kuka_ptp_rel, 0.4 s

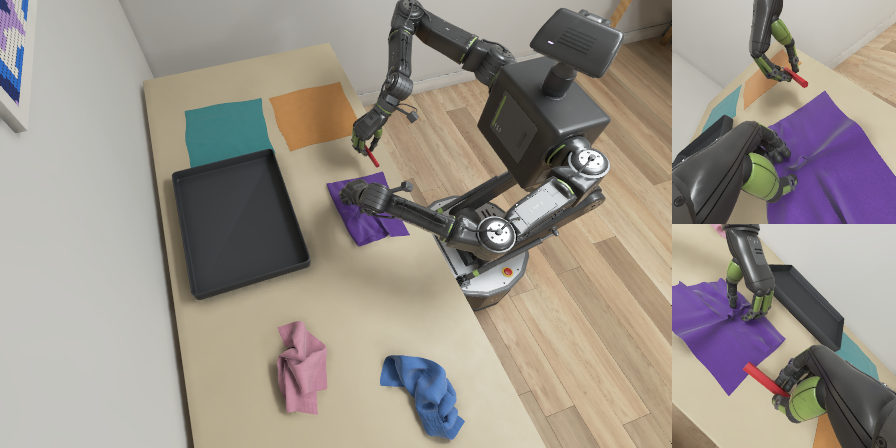R joints 108 53 -106 121 66 -63 64, 473 -166 845, -1 1 -100, 98 20 -1, 10, tips 15 33 124, 21 58 125, 4 57 125, -13 55 122, -27 55 109. L joints 83 19 -79 64 108 -67 -48, 562 4 810, 0 -4 -100, -5 100 -4, 24, tips 15 -27 124, 21 -67 125, 4 -66 125, -13 -67 121, -28 -68 110. Torso joints 259. Base. Camera 861 637 1835, -17 -49 -85, -95 32 0

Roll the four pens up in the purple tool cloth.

R: GRIP(0.0)
L: PTP_REL {A1 -0.30, A2 1.51, A3 -0.19, A4 3.67, A5 -0.73, A6 0.89, A7 2.14}
L: GRIP(24.6)
